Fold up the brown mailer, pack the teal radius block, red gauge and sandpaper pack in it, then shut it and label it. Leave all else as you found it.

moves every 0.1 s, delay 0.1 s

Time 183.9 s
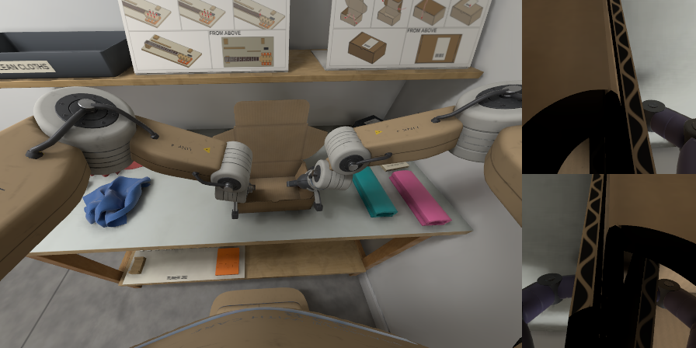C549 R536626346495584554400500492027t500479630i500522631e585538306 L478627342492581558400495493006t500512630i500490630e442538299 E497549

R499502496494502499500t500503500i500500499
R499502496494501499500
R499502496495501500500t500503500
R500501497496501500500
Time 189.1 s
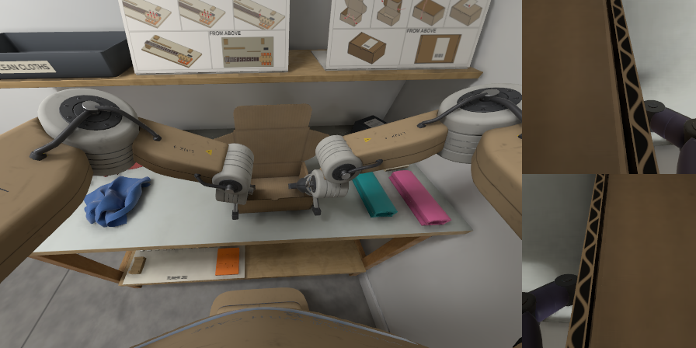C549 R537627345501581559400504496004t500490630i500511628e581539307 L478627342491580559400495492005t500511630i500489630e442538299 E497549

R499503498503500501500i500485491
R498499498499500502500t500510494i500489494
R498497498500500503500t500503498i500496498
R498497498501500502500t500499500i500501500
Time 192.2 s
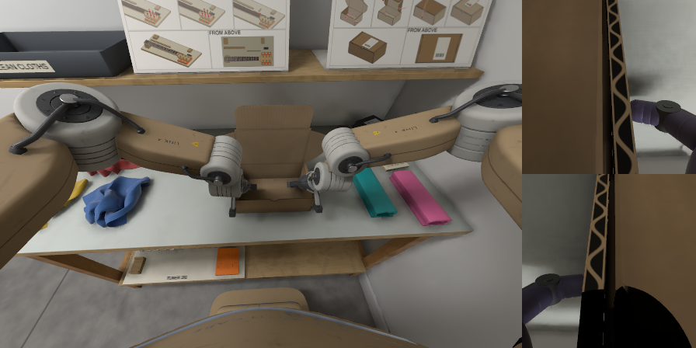C549 R537626344498584554400500496030t500476630i500523631e584538306 L478627342498584555400500496028t500523631i500478630e437537300 E497549

Lt500500499
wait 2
R499495498t500499500i500501500 L500496499t500501500i500499500
R499480497501500500500 L500480498501500499500
R500463496e503474497 L499462496e496473498
R502454493494500500500e506463494 L497451493495500500500
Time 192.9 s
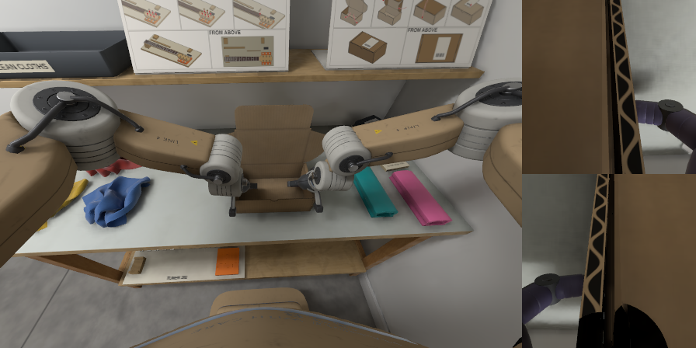C549 R537623344498584555400500496031t500476630i500523631e584536305 L479624341498583555400500496031t500524630i500477630e436535299 E497549

R506453489487500500500e511460490 L494451489487500500500
R514460483484500501500e521464485 L486459483484500498500e475467493
R523466478485499503500e532471481 L477465476484500496500e465468490
R528472474486499504500 L472471470486500495500e458475489
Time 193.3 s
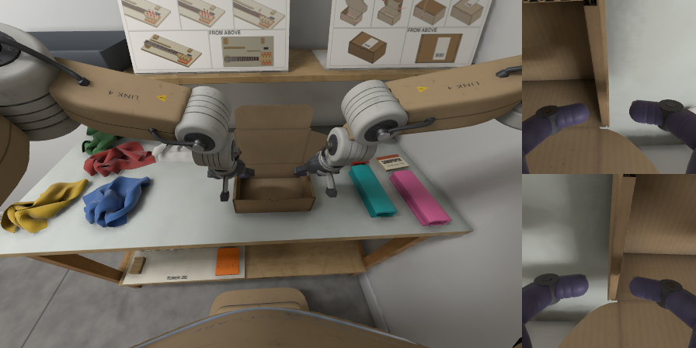C549 R540605340497590543400498496031t500476630i500524631e589520301 L476605337499590544400501496031t500524630i500477630e429520297 E497549

R529475474488499504500 L472475470488500495500e457482488
R519484482492500502500 L481484480492500497500e471492492
R507493492496500501500 L492494492496500499500
hold
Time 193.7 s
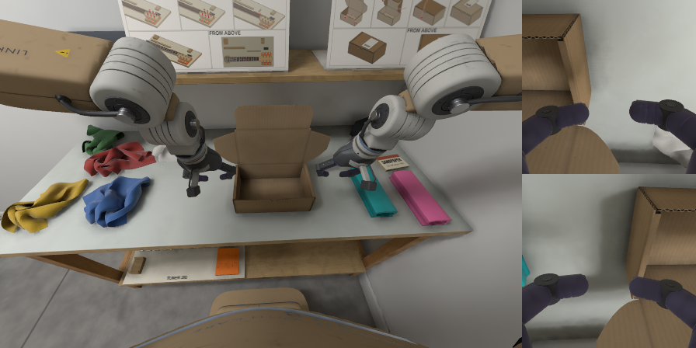C549 R550596330492595530400493495032t500476630i500524631e604514293 L466596327506595530400507496031t500524630i500477630e414511293 E497549

L499499499499500500500
hold
hold
hold
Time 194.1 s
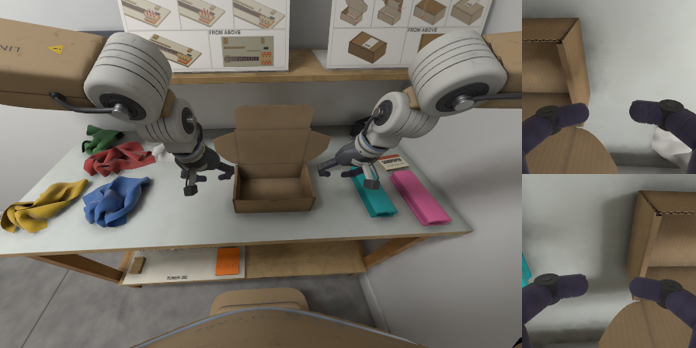C549 R551596330491596528400492496032t500476630i500524631e604514292 L466596326506596528400507496031t500524630i500477630e413512293 E497549

R499499499 L499499499
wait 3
Lt500502502i500498502
L499499499t500512511i500487511
Lt500526516i500469517
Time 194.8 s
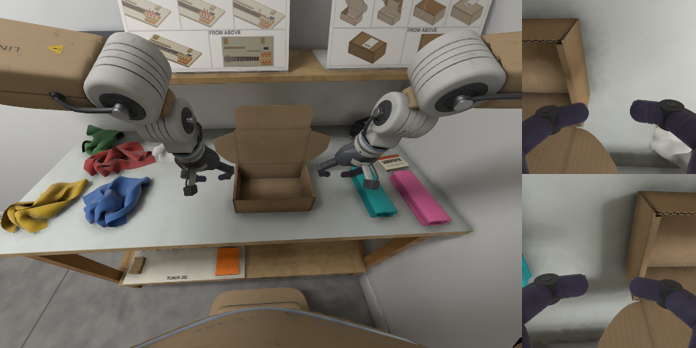C549 R551596330491596528400492496032t500476630i500524631e604514293 L466596326506596528400507496034t500526632i500475632e413512293 E497549

Lt500540513i500462514
Lt500532506i500468506
Lt500519500i500481500
Lt500510498i500489498
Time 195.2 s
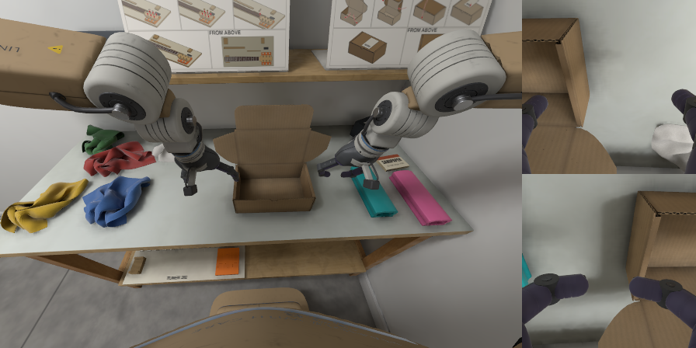C549 R551596330491596528400492496032t500476630i500524631e604514292 L466596326506596528400507496117t500567648i500433648e413512293 E497549

hold
Li500497499
hold
Rt500494506i500506506
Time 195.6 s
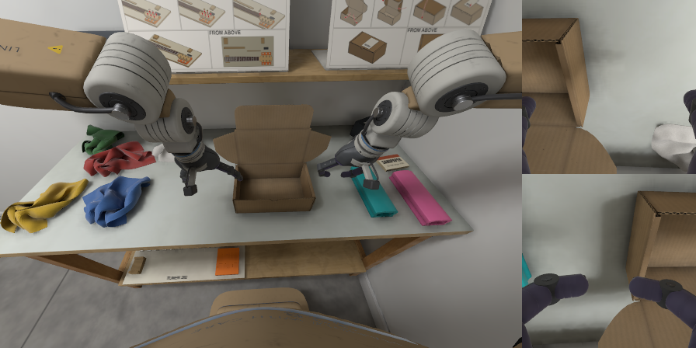C549 R551596330491596528400492496032t500476630i500524631e604514293 L466596326506596528400507496126t500574646i500426647e413512293 E497549

Rt500480514i500521514
Rt500463516i500538516
Rt500459509i500542509
Ri500528502
